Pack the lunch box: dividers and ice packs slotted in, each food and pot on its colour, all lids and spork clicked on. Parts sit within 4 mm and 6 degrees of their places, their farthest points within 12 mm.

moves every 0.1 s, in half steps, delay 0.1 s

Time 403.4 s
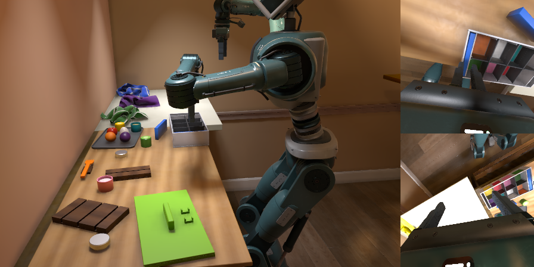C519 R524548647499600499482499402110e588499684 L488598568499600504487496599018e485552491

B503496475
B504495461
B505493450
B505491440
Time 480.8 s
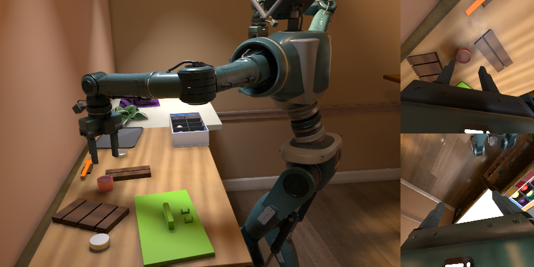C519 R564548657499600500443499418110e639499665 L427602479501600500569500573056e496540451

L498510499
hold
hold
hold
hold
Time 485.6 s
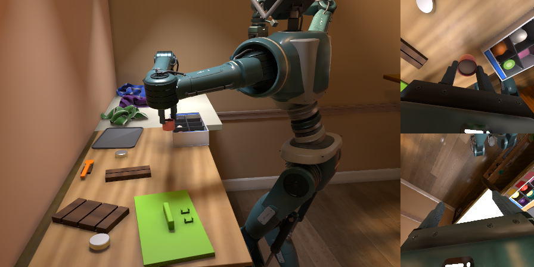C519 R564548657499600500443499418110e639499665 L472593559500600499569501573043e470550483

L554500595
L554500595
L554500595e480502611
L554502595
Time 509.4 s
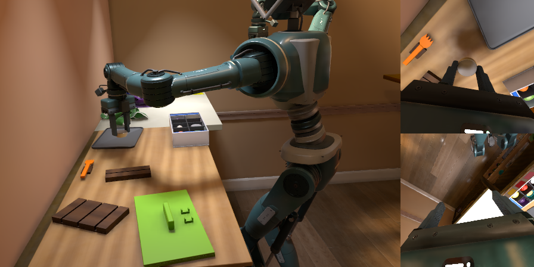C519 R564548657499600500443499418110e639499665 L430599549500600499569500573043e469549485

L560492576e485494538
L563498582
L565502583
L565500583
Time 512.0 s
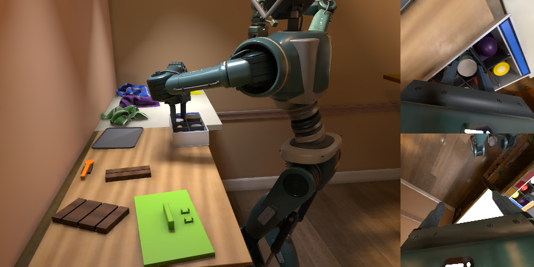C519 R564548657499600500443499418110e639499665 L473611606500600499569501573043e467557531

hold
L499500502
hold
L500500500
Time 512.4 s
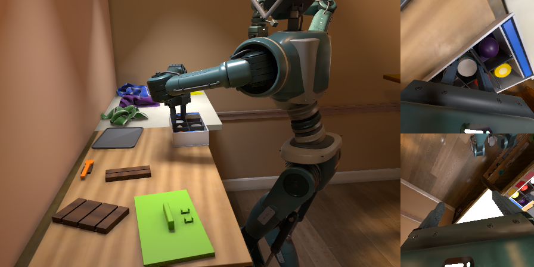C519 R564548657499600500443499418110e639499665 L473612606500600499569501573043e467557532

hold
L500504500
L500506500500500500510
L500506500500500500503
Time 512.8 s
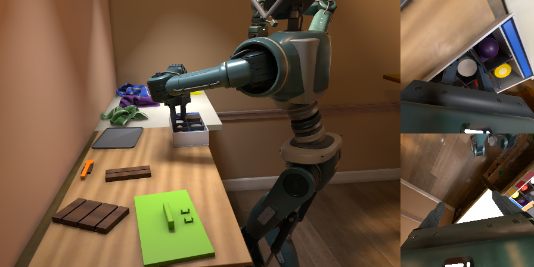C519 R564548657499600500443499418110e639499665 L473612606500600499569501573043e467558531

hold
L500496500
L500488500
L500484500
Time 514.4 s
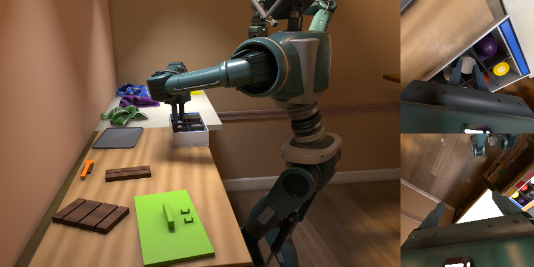C519 R564548657499600500443499418110e639499665 L473610606500600499569501573025e467557531

L500522500
L500528500
L500532500
L500534500
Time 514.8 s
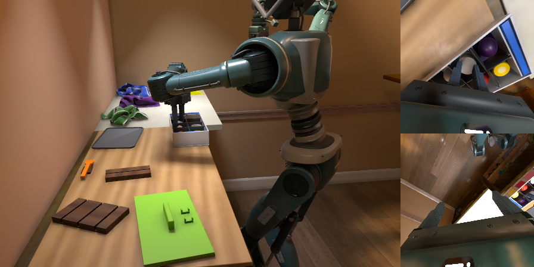C519 R565548656499600500443499418110e639499665 L473610606499600500569501573025e467557531

L499530502
L499526502
L499518502
L499510502
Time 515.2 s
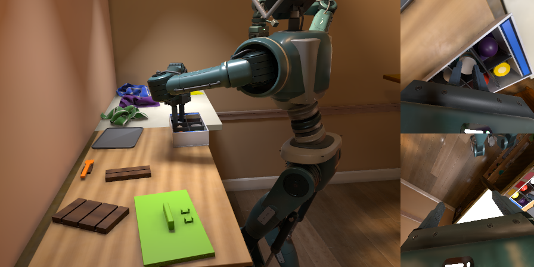C519 R564548656499600500443499418110e639499665 L473610606500600499569501573025e467557532

L499504502
hold
hold
L499490502
L500474500
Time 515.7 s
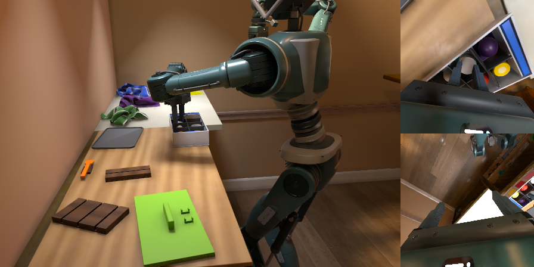C519 R564548657499600500443499418110e639499665 L473610606500600499569501573025e467557532

L500450493
L501438478500502500505
L501450450500506500500
L504474421500508500500
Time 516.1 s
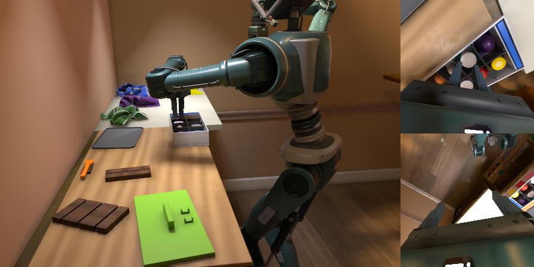C519 R564548657499600500443499418110e639499665 L473599603500600500569500572030e465552527

L504492401500508500500
L503498394498510499500
L503500391498510499500
L504502389498510499500e514488388
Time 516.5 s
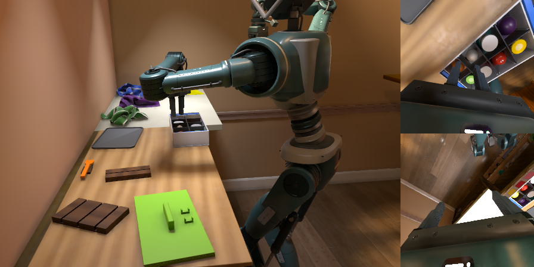C519 R564548657499600500443499418110e639499665 L474597582500600500574501567030e465551505

L505502390500510500500
L505500390498510499500
L505500390498510499500
L504500389498512499500
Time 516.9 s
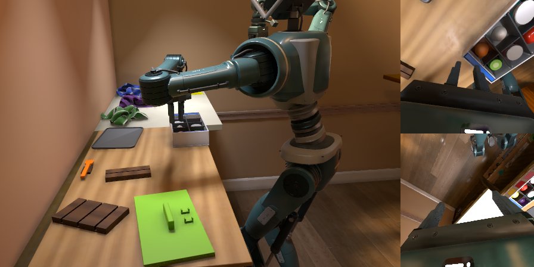C519 R564548657499600499443499418110e639499665 L475597555500600500579500561030e471549481

L504502389498512499500
L503502391500510500500
L504500392500510500500
L504500392498510499500
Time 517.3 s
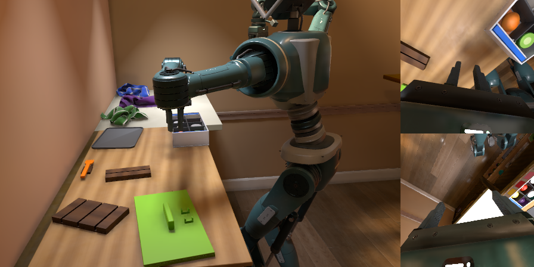C519 R564548657499600499443499418110e639499665 L475597535500600500584500555030e488543458

L503500391498510499500
L503500391498510499500
L504500392500510500500e614470446
L504500392500510500500
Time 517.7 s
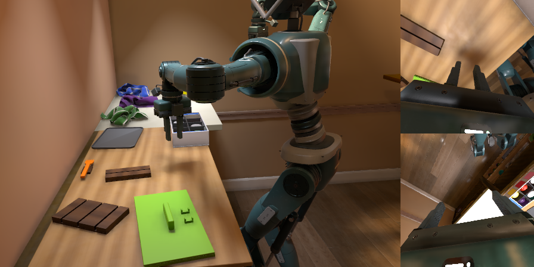C519 R564548657499600500443499418110e639499665 L476597508500600499588500548030e511536442

L503500391500510500500
L504500389498510499500
L501500390498510499500
L503500391500510500500e584488495
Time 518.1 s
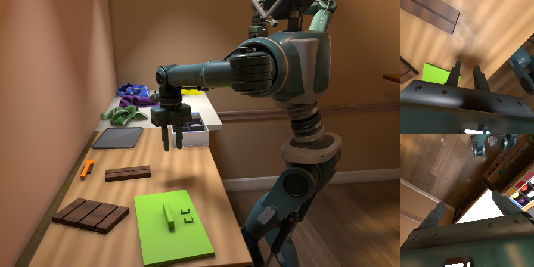C519 R564548657499600500443499418110e639499665 L477597488500600500591500542030e533530437

L503500391500510500500e572494500
L503500391499510502500e561498503
L503500391497512501500e549500503
L503500391498512499500
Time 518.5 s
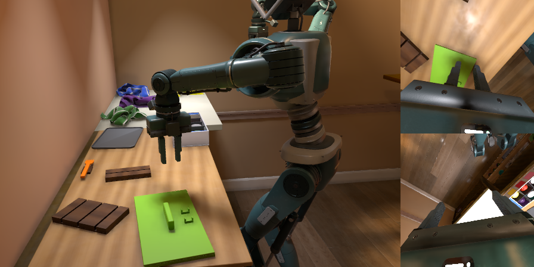C519 R564548657499600500443499418110e639499665 L477597464500600500594500535030e547530437

L503500391500510500500
L502502393500510500500
L501510402500510500500e509508501
L502522416497508501500e501516498
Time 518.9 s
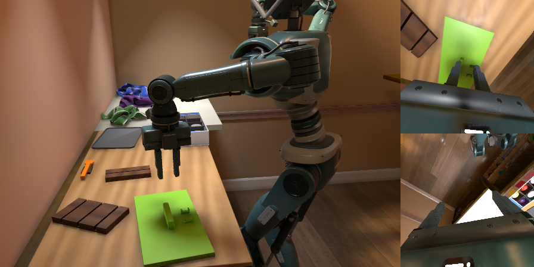C519 R564548657499600500443499418110e639499665 L478597441501600500596499528030e551530438

L500528447497506501500
L500528477
L500518496
hold
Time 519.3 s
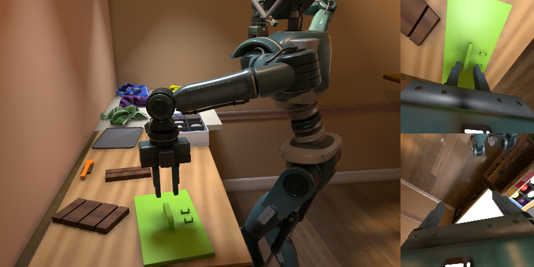C519 R564548657499600500443499418110e639499665 L478603431500600499597500525030e551532437

L500500500
hold
L500502500
L500512500
L500528500
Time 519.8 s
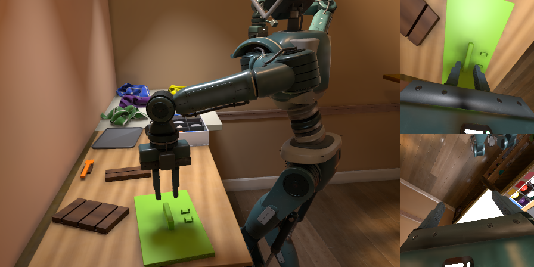C519 R564548657499600500443499418110e639499665 L478604431500600499597500525030e551532437

L500550500
L500566500
L499558502e486522497
L499538502
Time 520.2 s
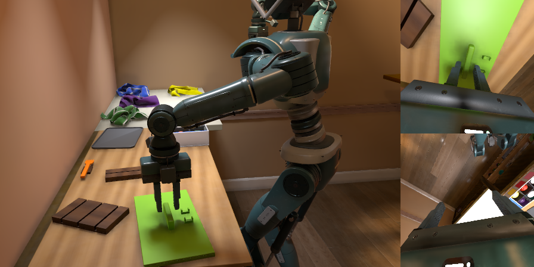C519 R564548657499600500443499418110e639499665 L478616431501600499597500525030e548535437

L502518501
hold
hold
L500500500500500500470
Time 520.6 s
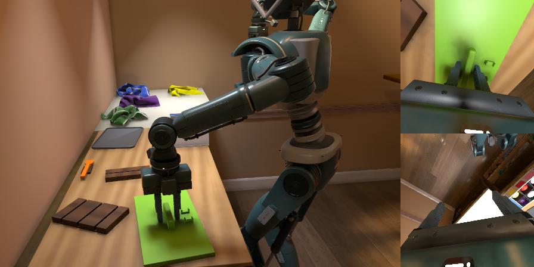C519 R564548657499600500443499418110e639499665 L478618431500600499597500525030e548536437

hold
hold
hold
hold
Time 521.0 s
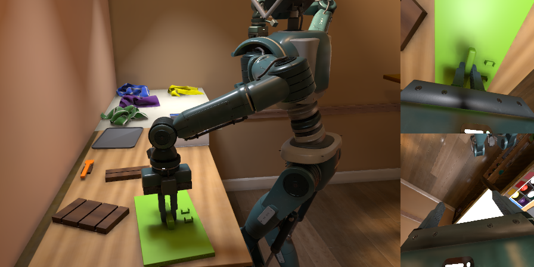C519 R564548657499600500443499418110e639499665 L478618431500600499597500525013e548536437

hold
L500486500
L500468500
L500440500
L501418503e516478504
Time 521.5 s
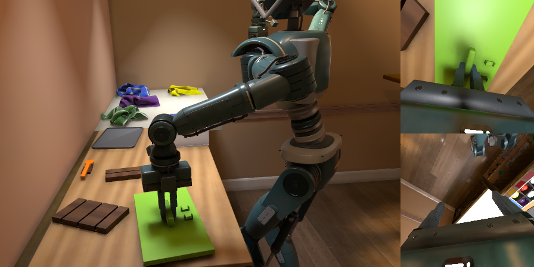C519 R564548657499600500443499418110e639499665 L478612431500600499597500525013e549534437

L502412513e516482504
L502424529
L503452559500502500500
L502480589
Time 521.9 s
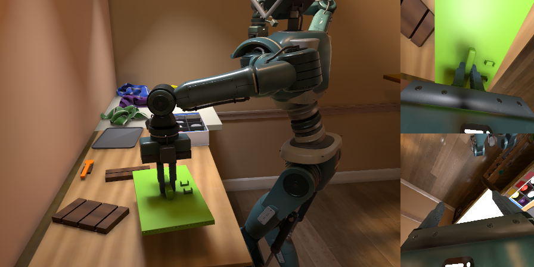C519 R564548657499600500443499418110e639499665 L479597436500600499597500525013e553529438

L502494605e491496499
L501498611501502498500e481500496
L503500612e472500496
L504500610502502501500e463504497
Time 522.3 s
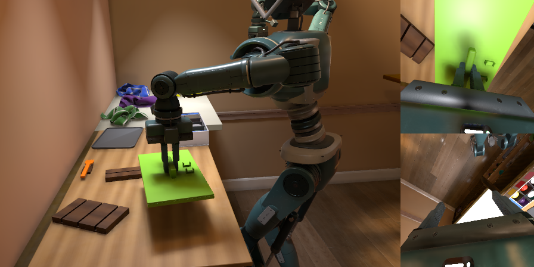C519 R564548657499600500443499418110e639499665 L479596458501600499597500523013e549529438

L504500610502504501500
L504500610
L503500612
L503498612500502500500
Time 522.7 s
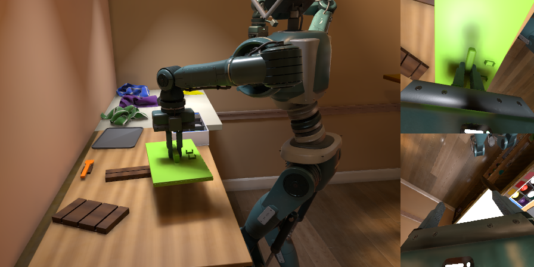C519 R564548657499600500443499418110e639499665 L480596485500600499598500522013e536529437

L504500610e399526511
L502500609502502501500
L502498609503502499500
L504498610501502498500
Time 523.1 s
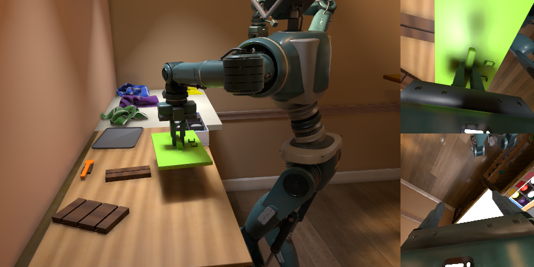C519 R564548657499600500443499418110e639499665 L480596509500600499598500520013e513535442

L504500610500502500500
L501500611
L501500611502502501500
L501498611
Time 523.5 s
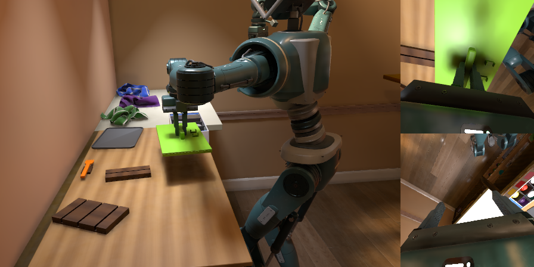C519 R564548657499600500443499418110e639499665 L481596532500600499598500519013e487544458

L501498611500504500500e410530610
L503498612
L504500610
L504500610503502499500
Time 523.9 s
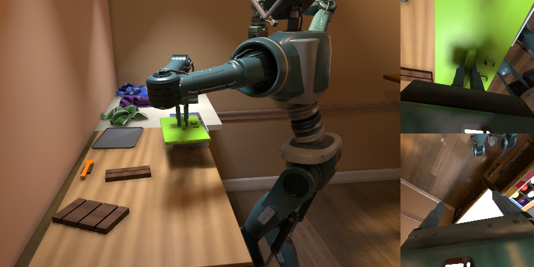C519 R564548657499600500443499418110e639499665 L481596553500600498599500517013e470550484

L503498612
L503498612502504501500
L503498612
L502500609
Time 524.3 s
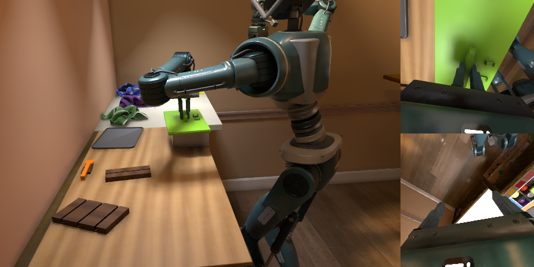C519 R564548657499600500443499418110e639499665 L482596577500600499599500515013e464552509

L501506602502502501500
L501514591
L500522560503502499500
L500524528
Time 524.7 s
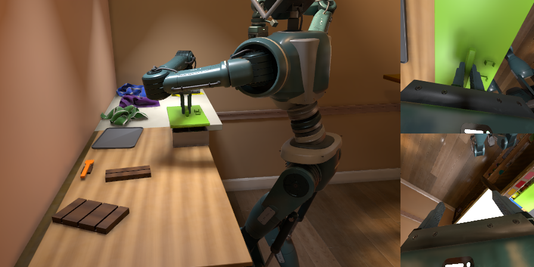C519 R564548657499600500443499418110e639499665 L483599599500600499599500514013e466554527

L499516506
L499506502500500500500
L500500500
hold
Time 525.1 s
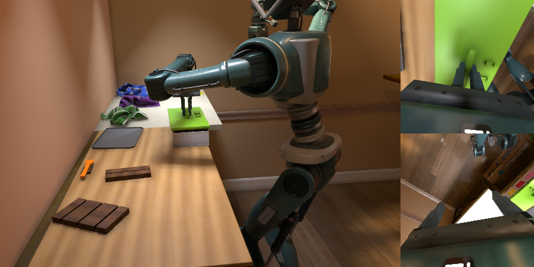C519 R564548657499600500443499418110e639499665 L483601600500600499599500514013e466555528

hold
hold
L500506500
L500514500
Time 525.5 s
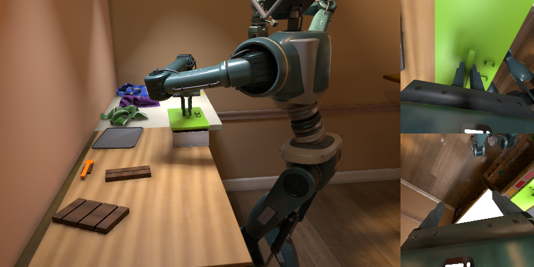C519 R564548657499600500443499418110e639499665 L483602600500600499599500514013e466555527

L500520500
L498518499
hold
L500502500
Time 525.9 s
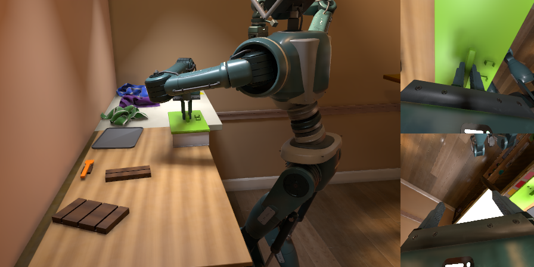C519 R564548657499600500443499418110e639499665 L483605600500600499599500514013e466557527

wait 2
L500504500
L500510500
L500514500
L500522500
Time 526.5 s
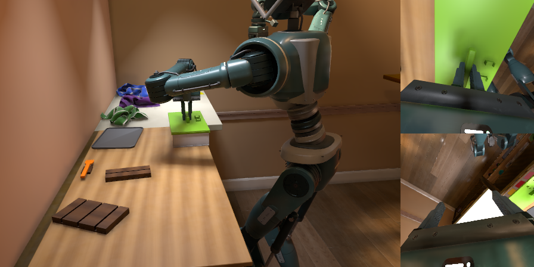C519 R564548657499600500443499418110e639499665 L483606600500600499599500514013e466557527

L500528500
L500532500
hold
hold
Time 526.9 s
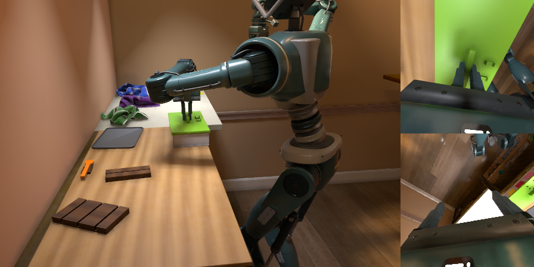C519 R565548656499600500443499418110e639499665 L483606599500600499599500514013e466557527

L500522500
L500514500
L500504500
L500496500
L500494500
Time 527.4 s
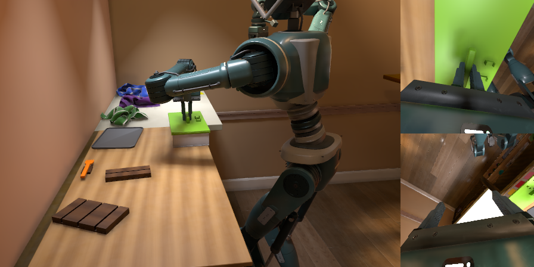C519 R564548657499600500443499418110e639500665 L483606600500600499599500514013e466557527

hold
hold
L500494500500500500510
L500494500500500500509
hold
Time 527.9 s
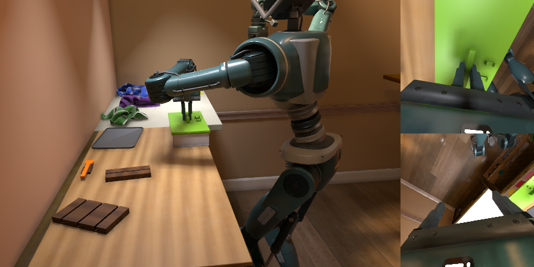C519 R564548657499600500443499418110e639499665 L483605600500600499599500514022e466557527

hold
L500496500
L500482500
L499460497
